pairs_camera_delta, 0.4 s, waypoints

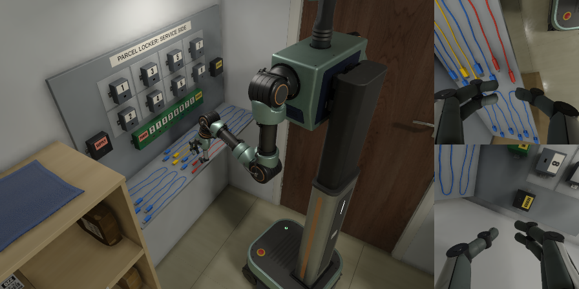R 236 -364 1656, -72 -21 66, -45 -59 -68, 26, tips 0 -22 145, 12 21 147, -12 21 147. L -92 59 1444, -26 69 68, 54 68 -49, 24, tips 0 21 130, 12 -20 130, -12 -20 130. Base. Camera 1849, -5 -78 -62

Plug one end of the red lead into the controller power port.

R: position x=+0 y=+0 z=+0 rotation rx=+0.1 ry=+0.0 rz=+0.0 grip=+1 thumb thumb_x=+0 thumb_y=+0 thumb_z=+0 index index_x=+0 index_y=+0 index_z=+0 middle middle_x=+0 middle_y=+0 middle_z=+0 | L: position x=-4 y=+31 z=+38 rotation rx=-7.6 ry=-6.8 rz=-21.8 grip=+1 thumb thumb_x=+0 thumb_y=+0 thumb_z=+0 index index_x=+0 index_y=+0 index_z=+0 middle middle_x=+0 middle_y=+0 middle_z=+0 | base forward=+0 left=+0 turn_left=+0.0
